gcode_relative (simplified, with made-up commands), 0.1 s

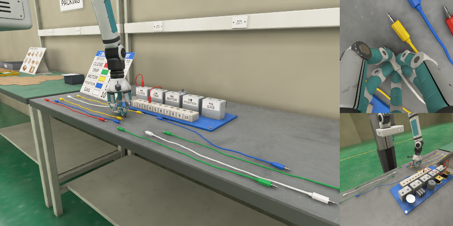R 549 58 20, -2 -9 -100, 9 99 -9, 17, tips 0 -24 145, 11 -4 147, 8 10 145, -8 10 145, -11 -4 146. Camera -80 -672 302, 77 57 -29, 59 -80 2

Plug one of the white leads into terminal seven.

G91 G1 X0.1 Y0.1 Z8.2 A0.0 B0.0 C0.0 S9.8
M100 (thumb) 0.0 -1.2 1.5
